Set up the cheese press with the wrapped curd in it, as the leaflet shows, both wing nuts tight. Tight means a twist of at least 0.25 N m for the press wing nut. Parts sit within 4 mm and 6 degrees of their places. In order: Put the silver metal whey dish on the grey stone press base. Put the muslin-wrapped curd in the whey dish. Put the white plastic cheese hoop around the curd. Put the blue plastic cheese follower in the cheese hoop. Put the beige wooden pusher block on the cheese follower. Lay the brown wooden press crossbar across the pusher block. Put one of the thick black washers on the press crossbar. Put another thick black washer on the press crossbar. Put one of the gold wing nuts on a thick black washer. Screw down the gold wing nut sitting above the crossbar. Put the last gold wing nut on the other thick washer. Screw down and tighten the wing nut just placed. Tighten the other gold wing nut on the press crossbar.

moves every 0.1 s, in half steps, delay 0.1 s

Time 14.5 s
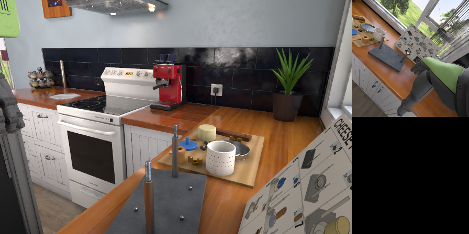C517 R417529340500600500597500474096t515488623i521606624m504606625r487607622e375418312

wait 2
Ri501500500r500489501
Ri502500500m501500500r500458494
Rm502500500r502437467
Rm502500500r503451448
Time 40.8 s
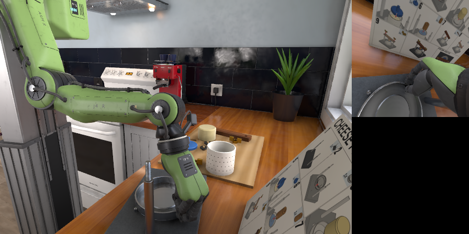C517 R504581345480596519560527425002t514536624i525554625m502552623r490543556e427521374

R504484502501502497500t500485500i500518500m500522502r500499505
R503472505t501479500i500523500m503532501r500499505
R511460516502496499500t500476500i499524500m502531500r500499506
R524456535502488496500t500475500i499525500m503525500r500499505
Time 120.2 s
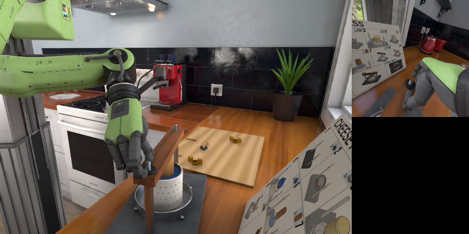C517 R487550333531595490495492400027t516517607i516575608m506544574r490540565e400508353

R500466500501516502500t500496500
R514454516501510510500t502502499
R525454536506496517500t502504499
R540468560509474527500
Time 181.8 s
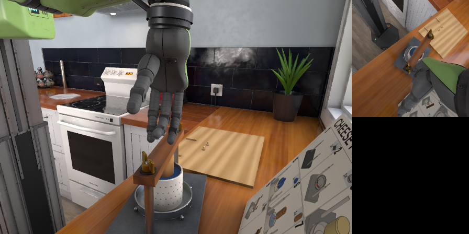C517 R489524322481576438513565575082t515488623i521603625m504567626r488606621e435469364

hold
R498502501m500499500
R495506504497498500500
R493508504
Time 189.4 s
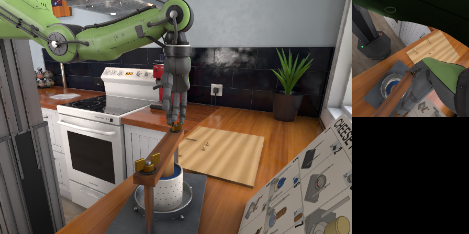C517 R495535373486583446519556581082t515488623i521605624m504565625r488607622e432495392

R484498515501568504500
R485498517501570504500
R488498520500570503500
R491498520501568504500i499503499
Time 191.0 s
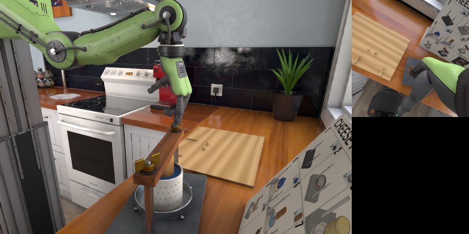C517 R493534393455577545561564452077t515488623i521595627m504565625r487614619e430498394

R515500506500546503500
R510500502501526502500r498492503
R506500501500510500500i503515496
hold
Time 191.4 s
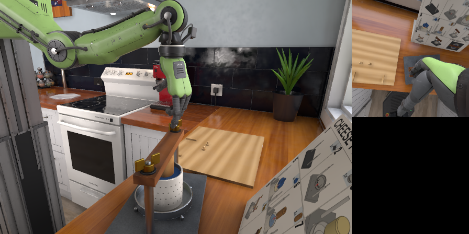C517 R495534394464576554548565441076t515488623i521593628m504565625r487615618e430498394

hold
R497500497500484497500r497491504
R491500495499464496500
R487500493499450496500
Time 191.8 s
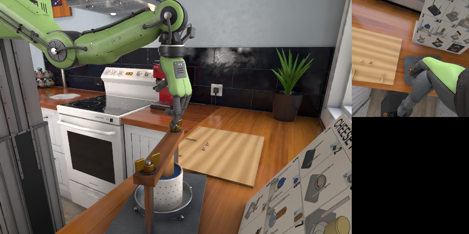C517 R494534393458577549556564448077t515488623i521595627m504565625r486614619e430498394

R486502489499442496500i503513496
R487502487498436494500i503511497
R487502484498436494500
R489496483499436496500i501506498
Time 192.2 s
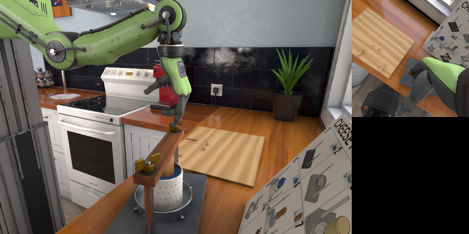C517 R490534390444579525576561478081t515488623i524603625m504565625r484608621e429499394

R492490484498438494500i497503499r503499500
R491478489497454484500r503500500
R487464493494476474500
R481448490491498461500
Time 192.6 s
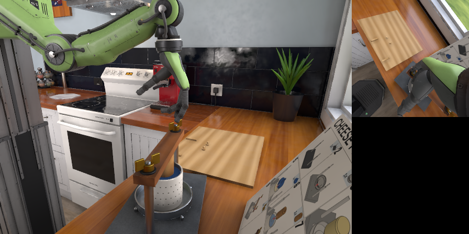C517 R488530386448586504586551504082t515488623i521606624m504565625r487607622e427502394

R479438484491512451500
R472446482487508446500
R463456483484500446500
R450460486484502451500
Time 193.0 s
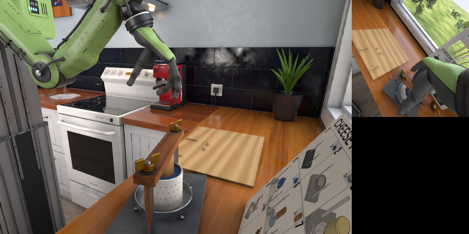C517 R484518382486599496599514498082t515488623i521606624m504565625r487607622e414514396

R441462491487506459500
R443468497492506471500
R456476500495504481500
R477488501498502491500
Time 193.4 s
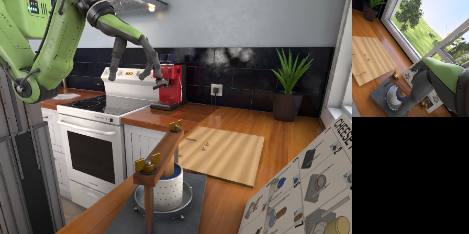C517 R473511381510599489599489494082t515488623i521606624m504565625r487607622e401523397

hold
hold
hold
R500500500500500500500
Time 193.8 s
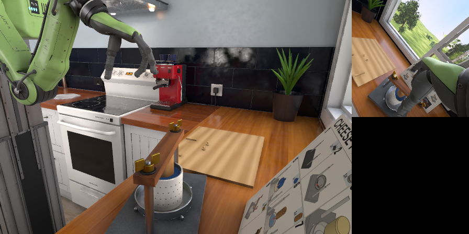C517 R472511381511599489599488494082t515488623i521606624m504565625r487607622e401523398

Rt500504501i500495501m500531501r500495500
Rt500499500i500499500m500540500r501500500
Rr500502500
Rm500515498
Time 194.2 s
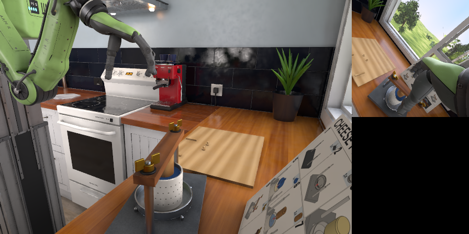C517 R472511381511599489599488494096t515488623i521604624m504601626r488606622e401523398

Ri500501500
hold
hold
hold
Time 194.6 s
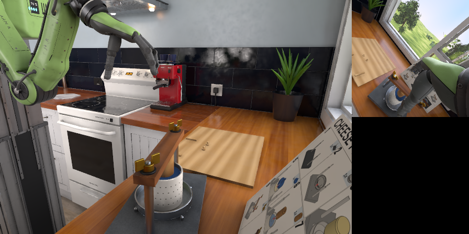C517 R472511381511599489599488494096t515487623i521606624m504606625r488607622e401523398

hold
hold
hold
hold
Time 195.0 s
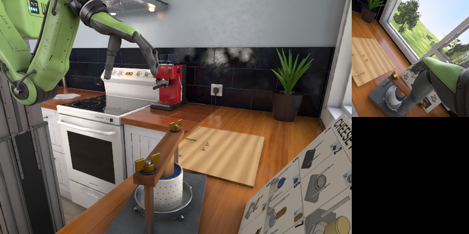C517 R472511381511599489599488494096t515487623i521605624m504606625r488607622e401523398

hold
hold
hold
hold
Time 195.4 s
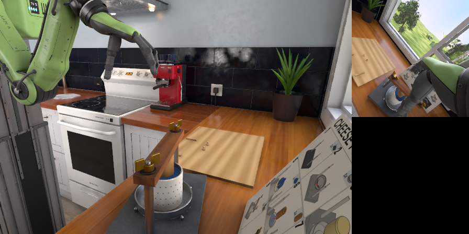C517 R472511381511599489599488494096t515487623i521605624m504606625r488607622e401523398

done
